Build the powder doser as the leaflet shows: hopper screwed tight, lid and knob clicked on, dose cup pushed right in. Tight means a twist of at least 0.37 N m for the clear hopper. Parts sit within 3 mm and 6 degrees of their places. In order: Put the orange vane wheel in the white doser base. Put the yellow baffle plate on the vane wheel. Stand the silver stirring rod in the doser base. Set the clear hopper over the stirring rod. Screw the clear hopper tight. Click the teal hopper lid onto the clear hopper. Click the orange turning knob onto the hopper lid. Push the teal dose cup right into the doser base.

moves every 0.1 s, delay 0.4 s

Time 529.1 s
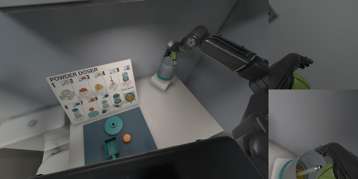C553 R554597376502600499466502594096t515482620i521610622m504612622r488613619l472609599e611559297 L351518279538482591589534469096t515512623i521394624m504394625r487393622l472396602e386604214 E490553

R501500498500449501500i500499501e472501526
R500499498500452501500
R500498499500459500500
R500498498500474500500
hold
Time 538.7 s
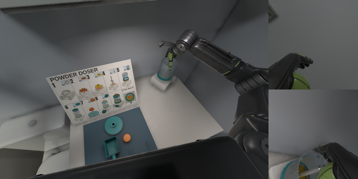C553 R553599376501600501511499599096t507489622i525606624m504601626r487599621l473595607e607566301 L351518279538482591589534469096t515512623i521394624m504394625r487393622l472396602e386604214 E490553

R500492499500499500500t500497498i500504498r500504500
R501487498l500501500
R501481498500496500500t501501500i500504498m500505498r500505500l500502499
R501478499500490501500t503501501i498504498m500505498r500508498l500509495
R502477499500484501500t505500501i497504498l500508496
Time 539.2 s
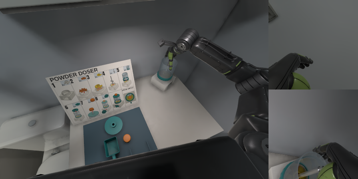C553 R552598376501600501508499600096t507486621i525606624m504603626r487601622l473597606e607565301 L351518279538483591589534469096t515512623i521394624m504394625r487393622l472396602e386604214 E490553

R502480498499480501500l499507496
R502483498499480500500t503499500i499503498m500501499l499503498
R502486498500483500500
R502490499500488501500
R501494499500494501500i500504498l499502499
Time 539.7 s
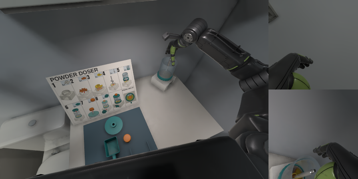C553 R553588376500600501494499600096t510485621i523606624m504609624r487610620l473605602e608562300 L351519279538482591589534469096t515512623i521394624m504394625r487393622l472396602e386604214 E490553

Rt502499500
hold
hold
hold
Rl500499500
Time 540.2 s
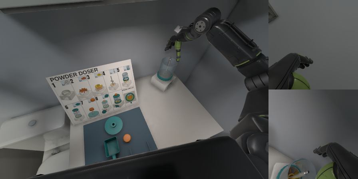C553 R553582375500600500468500595096t513484621i521605624m504610623r487611620l472607601e610560299 L351519279538482591589533469096t515512623i521394624m504394625r487393622l472396602e386604214 E490553

R501500499
hold
R501500499l500501500
hold
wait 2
Ri499504498m500496501
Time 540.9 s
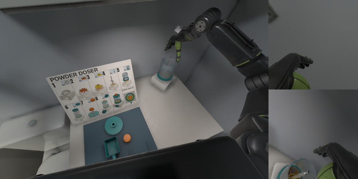C553 R553582375500600500468500595096t515484621i521605624m504610623r487611620l471608599e610560299 L351519279538482591589534469096t515512623i521394624m504394625r487393622l472396602e386604214 E490553

Rt500501501i497503499m500477499r500484502l501495503
Rt500503501i496501499m501449483r501452494l503468508
Rt500504502i496500500m502443460r502434465l506439493
Ri497499500m502461456r502451448l506439464
Rt500502501m501485474r502479456l505466454
Rr501497479l501492469
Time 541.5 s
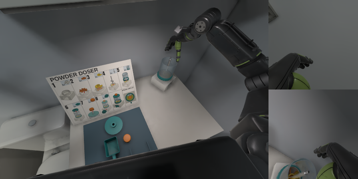C553 R553582375500600500468500595096t515483621i519607624m504594623r487600621l472605602e610560299 L351519279538482591589534469096t515512623i521394624m504394625r487393622l472396602e386604214 E490553

Rm500499495l501500490
Rr500500498l501500498
Rl501500498
Rl500501497
Rl500500499
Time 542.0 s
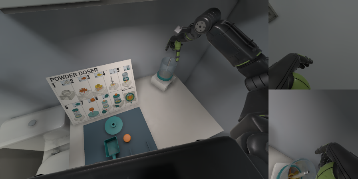C553 R553582375500600500468500595072t515488623i516606624m506544579r490540567l478538562e610560299 L351519279538482591589534469096t515512623i521394624m504394625r487393622l472396602e386604214 E490553

Rl500500499
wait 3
R492498493501496499500t500511501i500482502
R483497487502490499500
R473498480504485499500t500514501i500485501
R465500476505481499500t500511500i500496500e501501499
R457502471506477498500t500505500i500497500
R453503468506475498500i499500500
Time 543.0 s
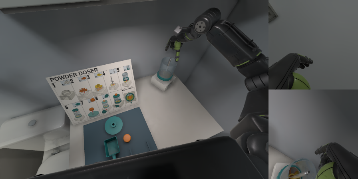C553 R552582374500600501466499594067t515491624i515601625m506544575r490540566l479539560e610560299 L351518279538482591589534469096t515512623i521394624m504394625r487393622l472396602e386604214 E490553

R451504466506473499500t500507500i500492500m501500499r500501499
R451504465506473499500t500503500i500499500r500501500
R452504465506473499500t500512500i501489500m500500498r500500499l500501499
R453504463506473498500t500499500i500503500m500500501r500500501l500501500
R456504461506472498500m500500501e482504514
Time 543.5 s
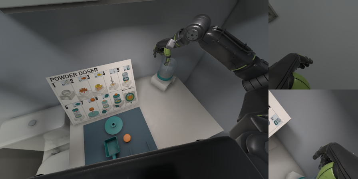C553 R532583362502599511434493575045t515505624i515586626m506544575r490540566l479539560e608562300 L351518279538482591589534469096t515512623i521394624m504394625r487393622l472396602e386604214 E490553

R459504459506472499500l500500501
R463503455506473499500
R465504452506473498500
R467504450507473499500
R469504450506473499500
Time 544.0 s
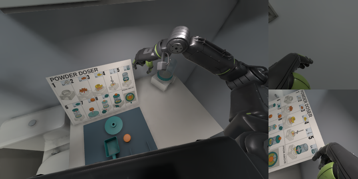C553 R506586342497597522406490532038t515511625i515583626m506544574r490540566l479540559e600565307 L351519279538482591589533469096t515512623i521394624m504394625r487393622l472396602e386604214 E490553

R471504450506474498500
R470505450506473498500
R471510451506474499500
R473519455505476499500
R480534466504482499500
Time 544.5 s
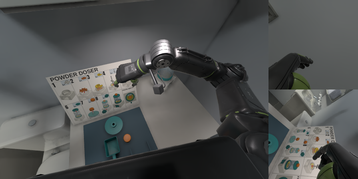C553 R486588317486594530402492481041t515508625i515585626m506544574r490540566l478539560e587568314 L351519279538482591589533469096t515512623i521394624m504394625r487393622l472396602e386604214 E490553

R487547477503487499500
R494551488501493500500
R499548495
R502540499
R502532500
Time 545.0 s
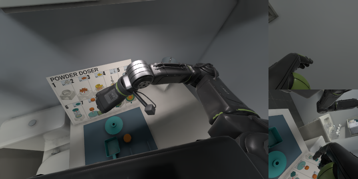C553 R471597293476592532420500440041t515508625i515585626m506544574r490540567l478539560e569574319 L351519279538482591589533469096t515512623i521394624m504394625r487393622l472396602e387604214 E490553

R501525500
R501519500
R501510499
hold
hold
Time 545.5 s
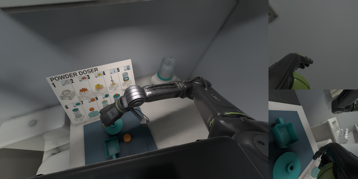C553 R469621290474591531424500435041t515508625i515585626m506544574r490540567l478539560e570588313 L351518279538483591589534469096t515512623i521394624m504394625r487393622l472396602e386604214 E490553

hold
R501499500
R501501499t500505500i500496500
R502507497
R503514495501499500500t500505500i500496500
R503518496t500504500i500496500
R502518497500499500500i500495500
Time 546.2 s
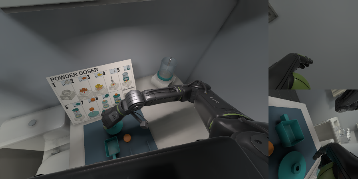C553 R469627290474591531424500435041t515508625i515585626m506544574r490540567l478539560e571590312 L351518279538482591589534469096t515512623i521394624m504394625r487393622l472396602e386604214 E490553

R501516498t500503500i500495500
R500513499t500504500i500494500
R500510500t500504500i500494500
R501507500t500504500i500494500
Rt500504500i500494500
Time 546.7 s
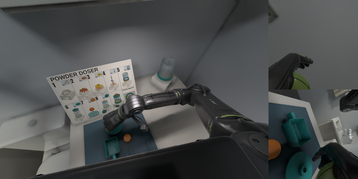C553 R470634289474591531425501434031t515515625i515579626m506544574r490540567l478539560e572594309 L351518279538482591589533469096t515512623i521394624m504394625r487393622l472396602e386604214 E490553

Rt500504500i500494500
Rt500505500i500493500
Rt499505500i500493500
Rt499500500i501492500
Ri501491499
